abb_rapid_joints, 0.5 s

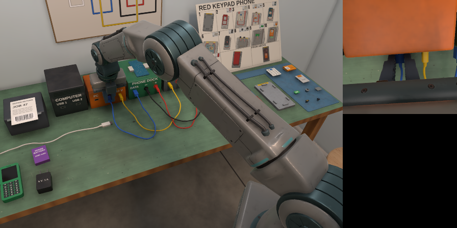R joints 22 65 -10 59 7 45 14, 694 -325 48, 15 -14 -98, -68 -73 0, 14. Torso joints 546. Base. Camera 217 327 718, 25 -69 -68, -92 -39 5
MoveAbsJ [21.5,64.6,-9.6,59.3,6.7,45.5,14.1], vmax, fine, tool0;
g_MoveTo 13.9;
Set_torso [545.8];
Set_base [0.0,0.0,0.0];

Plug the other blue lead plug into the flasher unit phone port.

MoveAbsJ [20.9,63.0,-9.8,62.7,6.6,42.2,14.2], vmax, fine, tool0;
g_MoveTo 0.0;
Set_base [0.5,0.0,-0.1];
